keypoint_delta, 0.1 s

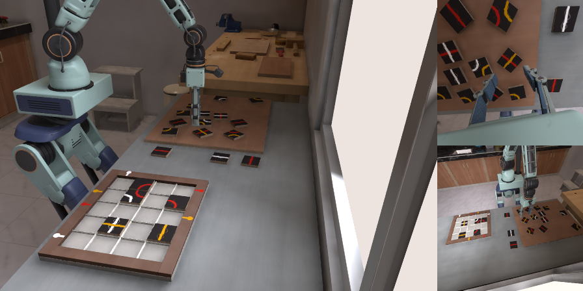R -73 493 1194, -1 100 -1, 1 -1 -100, 70. Base. Camera 573, 1 45 89, 100 -2 0

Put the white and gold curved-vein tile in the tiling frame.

R515508545497499502501501502 B500500500
